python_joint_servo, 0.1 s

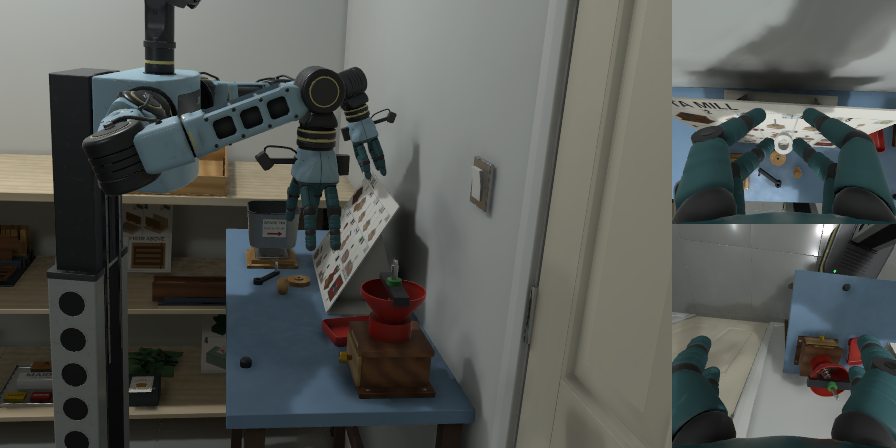R joints 63 80 -42 100 -91 112 90, 419 -446 335, 0 0 -100, -30 95 0, 112, tips 19 -79 123, 19 79 123, -19 79 123, -19 -79 123. L joints 86 56 -74 110 -107 94 -26, 519 238 308, 33 8 -94, 21 -98 -1, 37, tips 19 27 131, 19 -26 131, -19 -17 130, -19 16 130. Torso joints 767. Base. Camera 491 -1544 653, -3 96 -27, 100 5 6
right.servo_j([1.096, 1.399, -0.728, 1.739, -1.586, 1.950, 1.570])
right.gripper.move(0.112)
right.move_thumb(0.019, -0.079, 0.123)
right.move_index(0.019, 0.079, 0.123)
right.move_middle(-0.019, 0.079, 0.123)
right.move_ring(-0.019, -0.079, 0.123)
left.servo_j([1.495, 0.972, -1.294, 1.927, -1.862, 1.644, -0.460])
left.gripper.move(0.037)
left.move_thumb(0.019, 0.027, 0.131)
left.move_index(0.019, -0.026, 0.131)
left.move_middle(-0.019, -0.017, 0.130)
left.move_ring(-0.019, 0.016, 0.130)
torso.move(0.767)
base.move(0.000, 0.000, 0.000)

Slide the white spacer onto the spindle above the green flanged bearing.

right.servo_j([1.096, 1.400, -0.728, 1.738, -1.584, 1.949, 1.569])
right.move_thumb(0.019, -0.080, 0.123)
right.move_index(0.019, 0.080, 0.122)
right.move_middle(-0.019, 0.080, 0.123)
right.move_ring(-0.019, -0.080, 0.122)
left.servo_j([1.507, 0.786, -1.307, 1.867, -1.875, 1.656, -0.442])
left.move_index(0.019, -0.027, 0.131)
left.move_middle(-0.019, -0.011, 0.129)
left.move_ring(-0.019, 0.009, 0.128)
